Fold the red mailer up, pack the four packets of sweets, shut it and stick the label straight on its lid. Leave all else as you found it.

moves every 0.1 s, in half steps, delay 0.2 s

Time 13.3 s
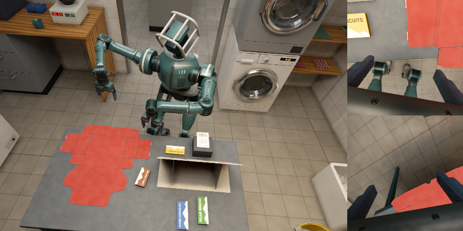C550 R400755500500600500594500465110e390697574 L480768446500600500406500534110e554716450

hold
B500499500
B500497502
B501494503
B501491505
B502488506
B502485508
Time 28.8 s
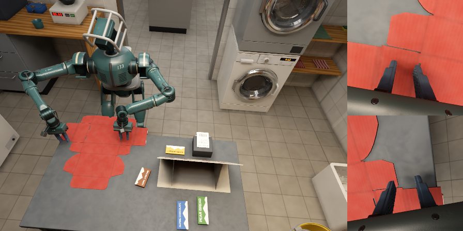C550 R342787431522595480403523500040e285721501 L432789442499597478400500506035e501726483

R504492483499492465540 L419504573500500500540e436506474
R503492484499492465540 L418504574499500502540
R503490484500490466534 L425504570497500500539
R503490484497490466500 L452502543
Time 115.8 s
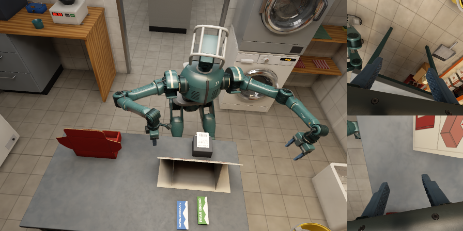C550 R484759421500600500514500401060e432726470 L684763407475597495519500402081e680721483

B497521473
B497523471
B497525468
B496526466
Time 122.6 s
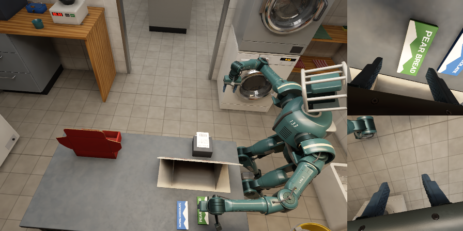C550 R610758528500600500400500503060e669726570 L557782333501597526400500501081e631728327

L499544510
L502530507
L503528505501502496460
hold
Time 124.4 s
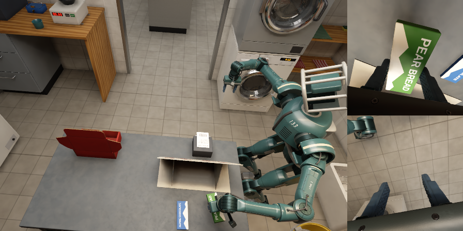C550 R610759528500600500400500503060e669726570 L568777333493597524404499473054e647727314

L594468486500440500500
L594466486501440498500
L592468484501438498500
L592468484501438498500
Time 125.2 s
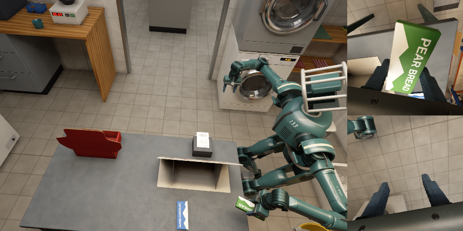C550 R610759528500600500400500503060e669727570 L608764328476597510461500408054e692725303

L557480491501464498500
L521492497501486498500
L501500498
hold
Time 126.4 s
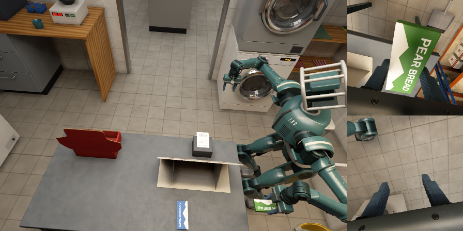C550 R610758532500600500400500504060e669726573 L625758330474597501498500400054e708727310

B499473499
B500471499
B500469499
B500467499
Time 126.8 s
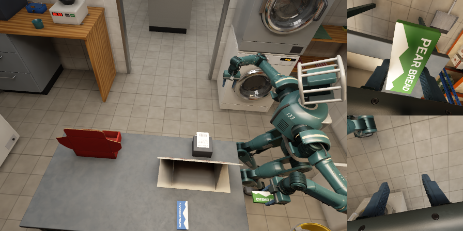C550 R611758543500600500400500504060e670726583 L625758341474597501498500400054e708727319

B499464499
B499462498
B499462498
B500461498
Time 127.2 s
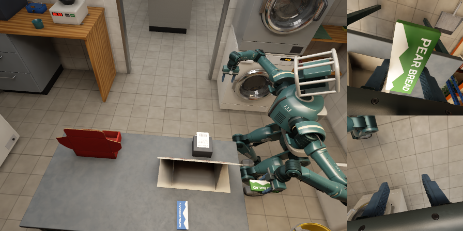C550 R612758558500600500400500504060e671726597 L626758356474597501497500400054e708727334

B500461499
B500460499
B499461498
B499462498
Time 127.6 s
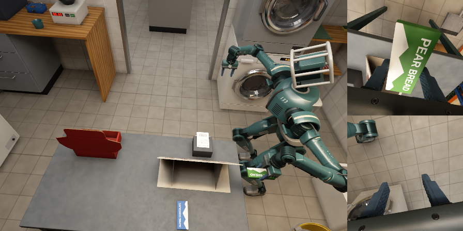C550 R613759575500600500400500505060e672726614 L626758373474597501497500400054e709727350

B499463499
B500464499
B500466499
B500469498
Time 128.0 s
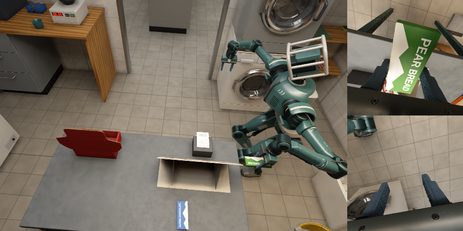C550 R615758592500600500400500505060e674726631 L627758389474597501496500400054e709727367

B499471499
B499474499
B500476499
B500480499
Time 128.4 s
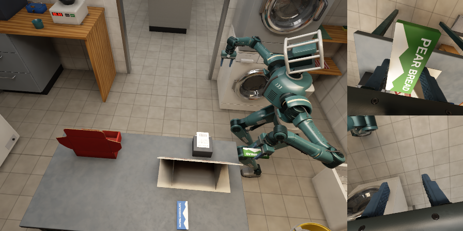C550 R616759605500600500400500505060e675726645 L627758403474597501496500400054e709727380

B500483499
B500487500
B500491500
B500495500
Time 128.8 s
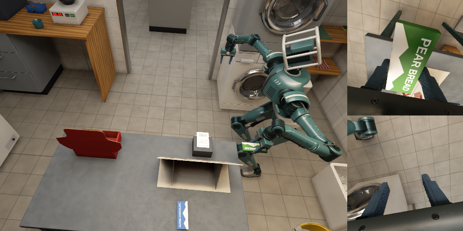C550 R617759614500600500400500506060e676726654 L627758411474597501496500400054e710727389

hold
B504499500
B510499500
B517498500
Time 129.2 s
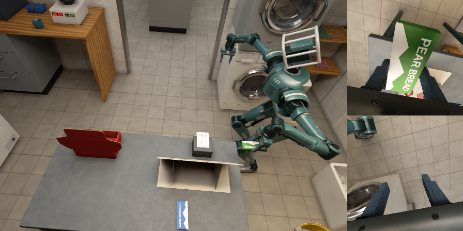C550 R617759616500600500400500506060e676726656 L627758413474597501496500400054e710727392

B524497500
B530496500
B536496499
B542496499
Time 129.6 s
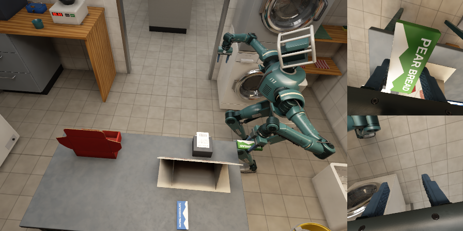C550 R609758617500600500400500506060e670726657 L619758414474597501496500400054e703727393

B547495500
B552494500
B557494500
B561494500
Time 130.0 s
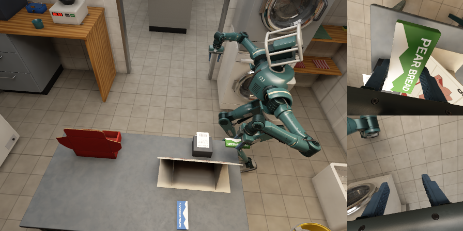C550 R590758620500600500400500506060e653726660 L601758417474597501496500400054e686727396

B564493500
B567493499
B570493499
B572492500
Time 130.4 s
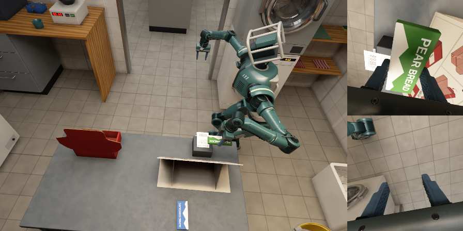C550 R564758625500600500400500506060e628726664 L575758422474597501496500400054e661727400

B573492500
B574492500
B574492500
B573492500
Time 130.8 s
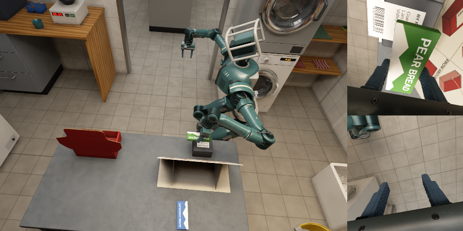C550 R534759630500600500400500506060e597726669 L544758427474597501495500400054e630727405

B572492499
B571493499
B569493500
B566493500
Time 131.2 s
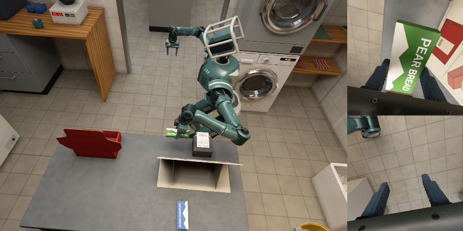C550 R503759635500600500400500506060e566726675 L512758432474597501495500400054e599727410

B562493500
B559494499
B555494500
B550495500
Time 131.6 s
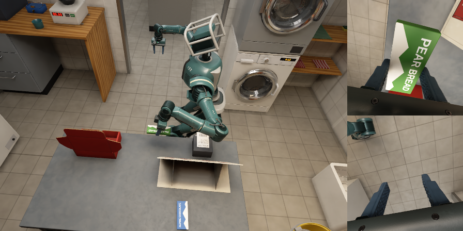C550 R475759640500600500400500506060e538726679 L485758437474597501495500400054e570727415

B544495500
B539496499
B533497500
B527497500
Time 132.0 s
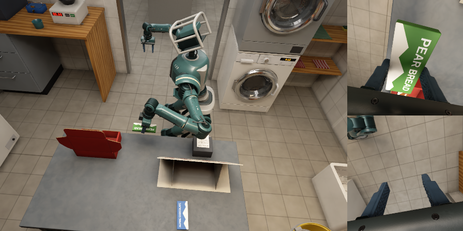C550 R455759643500600500400500506060e517726683 L464758441474597501495500400054e549727418

B521498500
B514498500
B507499500
hold
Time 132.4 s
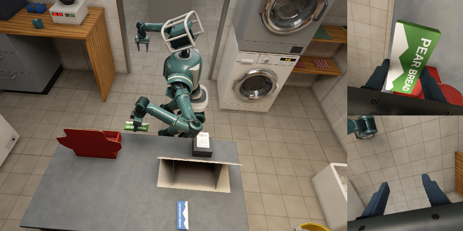C550 R444759645500600500400500506060e505726685 L453758442474597501495500400054e537727420

hold
hold
hold
L457504492
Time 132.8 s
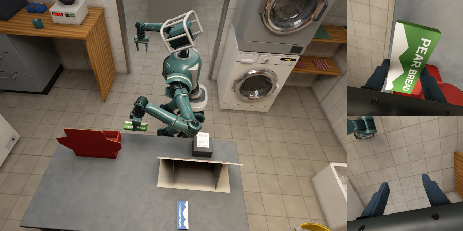C550 R443758645500600500400500506060e503726685 L453758442474597501495500400054e535727421

L414510484
L392516481
L394514483
L395512481
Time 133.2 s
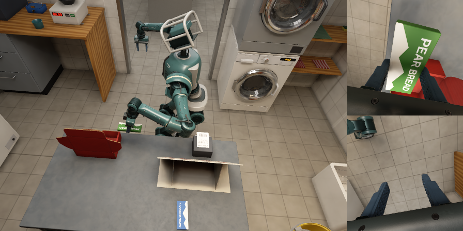C550 R443759645500600500400500506060e503726685 L441760440475597502495500400054e527725419

L393512480
L395514481
L395512481
L393512480
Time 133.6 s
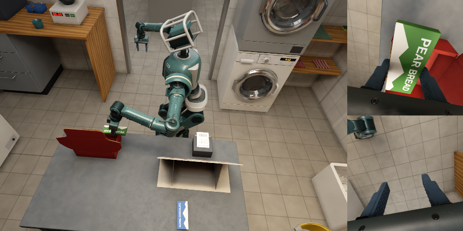C550 R443759645500600500400500506060e503726685 L419763436475597502495500400054e506725419

Re499500502 L401512481e414496529
L438508489
L477500496
hold
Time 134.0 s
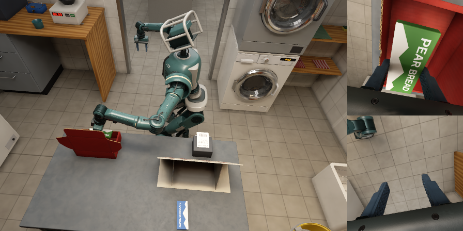C550 R443759645500600500400500506060e503727685 L398766432475597502495500400054e487725424

hold
L500534500
L500568500
L500582500
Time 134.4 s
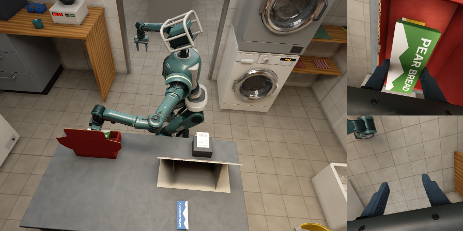C550 R443759645500600500400500506060e503727685 L397766432474597501495500400054e484725425

L500570500
L500554500
L500542500
L500532500
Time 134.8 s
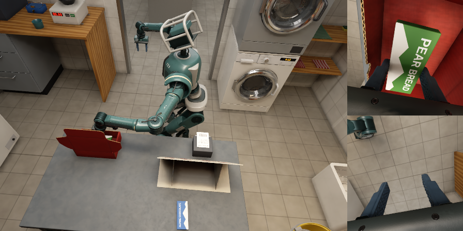C550 R443759645500600500400500506060e503727685 L397782432474597501495500400054e485728424

L500524500
L502514501
hold
hold
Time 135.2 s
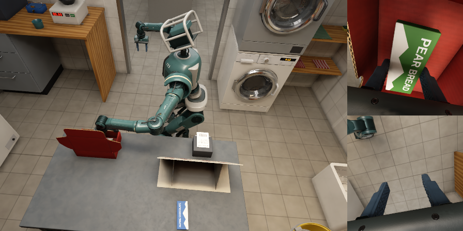C550 R443758645500600500400500506060e503726685 L397788431474597501495500400054e485730425

L500506500500500500516
L500502500
L500494497
L501478498
L500444500
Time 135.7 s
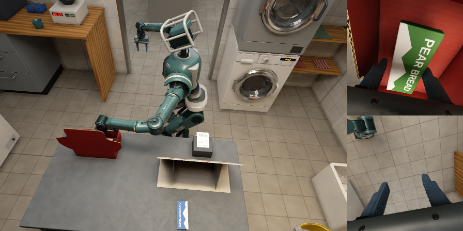C550 R443759645500600500400500506060e503727685 L397788432474597501495499400069e485730425

L502416501
L508396499
L518390500500504497514
L543412500498522496500
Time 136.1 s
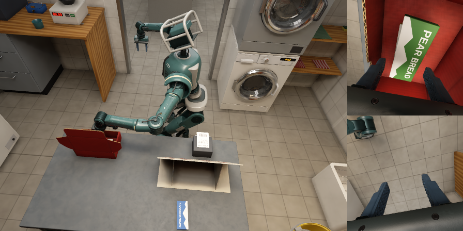C550 R443759645500600500400500506060e503727685 L397777432474596501495500400070e485728424

L567444502497544492500
L589472500496556489500
L602486501495560488500
L611494500495562488500
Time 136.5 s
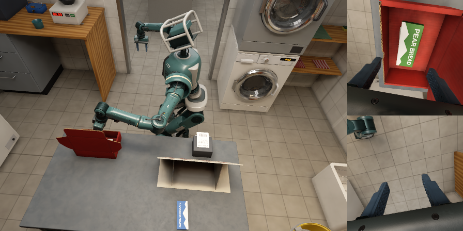C550 R443759645500600500400500506060e503727685 L406759432477597504480499402084e490724423

L611496500495564488500
L611496500493564489500
L609494499491562489500e575506493
Re500506497 L609494499489562491500e575512498
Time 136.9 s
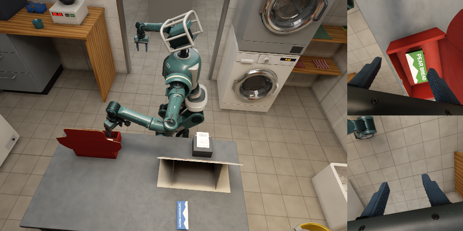C550 R443759645500600500400500506060e503727685 L428756432487599508439498421084e505724419

L608494497489564491500e577512500
L609494499489564491500e584504506
L602496498491558492500e583496511
Re502494501 L564498499494536495500e556492511
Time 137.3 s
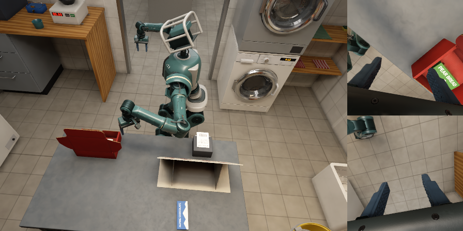C550 R443758645500600500400500506060e503727685 L451755432496600504410498456084e522726419

L524502500498514496500
hold
hold
L500500500
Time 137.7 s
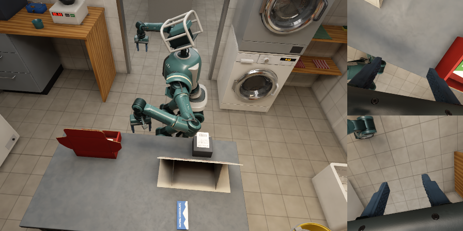C550 R443759645500600500400500506060e503726685 L465754432500600499401500483084e534725420

B496500500
B491501500
B485502500
B478503500
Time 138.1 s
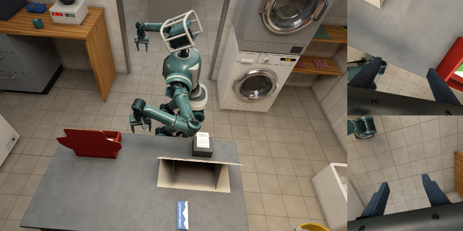C550 R444759645500600500400500506060e504726685 L465754432501600500401501483084e534725420

B472504500
B466505501
B461506501
B455506501
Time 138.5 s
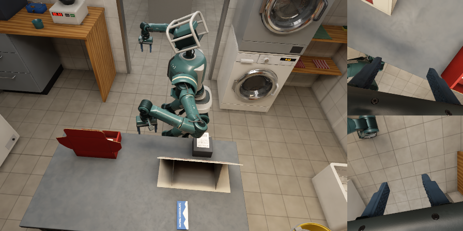C550 R454759643500600500400500506060e512726684 L475754430500600500402500483084e542725419

B451507500
B446507500
B442508501
B438509501
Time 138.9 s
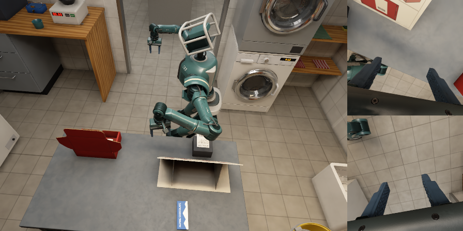C550 R473759639500600500400500506060e530726680 L495754426500600500402500483084e561725415

B435509501
B431509501
B429510501
B428510500
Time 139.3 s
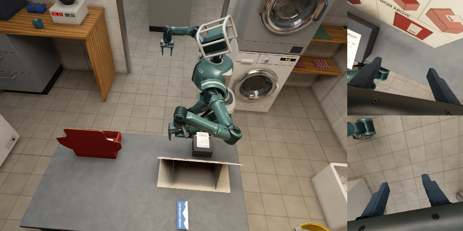C550 R499759633500600500400500506060e556726675 L522754420501600500402500482084e587725410

B427510500
B426510501
B426511501
B427510501
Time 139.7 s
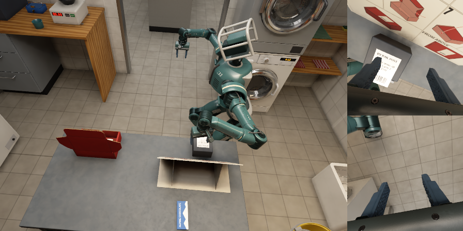C550 R530759627500600500400500506060e586726669 L553754414500600500402500482084e618725404

B428510501
B429510501
B432510501
B434509501
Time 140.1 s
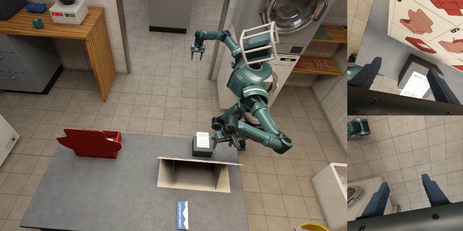C550 R561759621500600500400500505060e617726662 L584754408500600500402500482084e650725398

B438508501
B441508500
B445508500
B450507501
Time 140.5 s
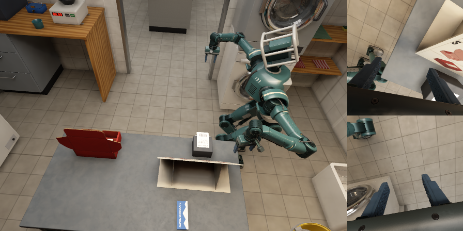C550 R588758616500600500400500505060e645726657 L612754403500600500402500482084e678725392

B455506501
B460505500
B466505500
B472504501
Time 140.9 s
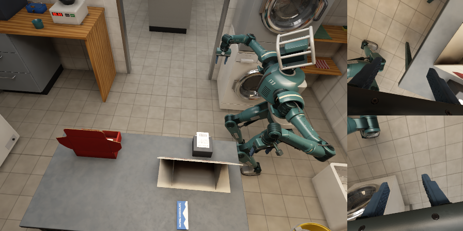C550 R609759611500600500400500505060e666726653 L633754399500600500402500481084e700725388

B478503501
B484502500
B490502500
hold
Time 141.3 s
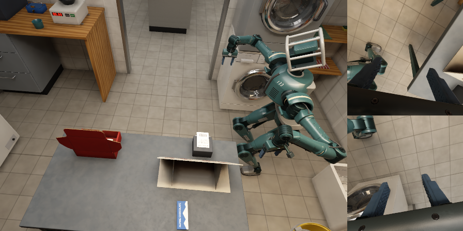C550 R620758609500600500400500505060e679726650 L645754396500600500402500481084e713725386

B500502499
B500504499
B500508498
B500511498
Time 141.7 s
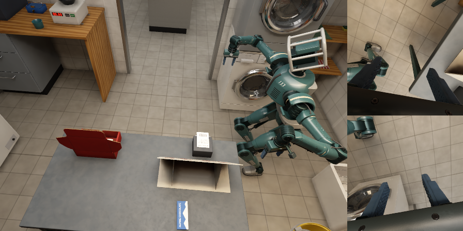C550 R621759609500600500400500505060e681726650 L646754396500600500402500481084e715725385

B500514497
B500517496
B500520495
B500522495
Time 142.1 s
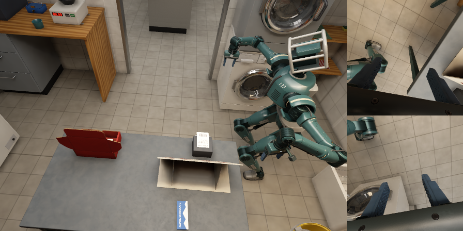C550 R622759604500600500400500506060e682726646 L645754391500600500402500482084e714725381

B500524495
B501527494
B501530493
B501532493
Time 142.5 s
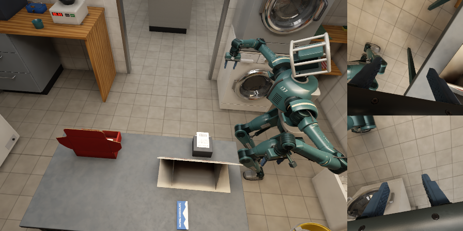C550 R623759596500600500400500507060e683726637 L642754383500600500401500484084e711725372

B501533493
B501535492
B501536491
B501538491
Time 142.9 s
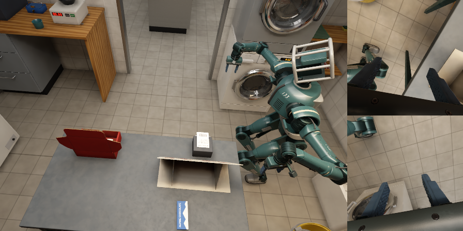C550 R623759584500600500400500509060e684726624 L638754370500600500401500486084e707725358

B501539491
B501539491
B501540491
B501540491
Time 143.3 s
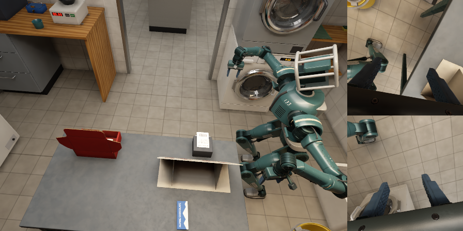C550 R624759570500600500401500512060e686726609 L633754356500600500401500488084e702725342

B501540491
B501540491
B501540491
L500500500 B501539491
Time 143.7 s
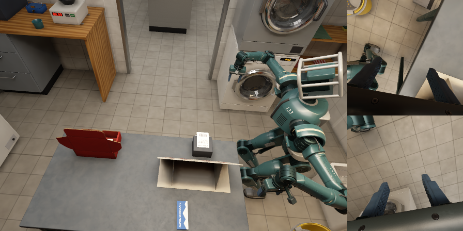C550 R624759555500600500401500515060e687726592 L627754341500600500400500491084e696725326

B501538492
B501537492
B501536492
B500534492
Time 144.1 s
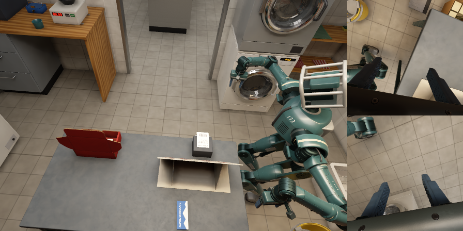C550 R624759541500600500401500517060e688726576 L622754327500600500400500494084e689725309

B500532493
B501530493
B501528494
B501525494
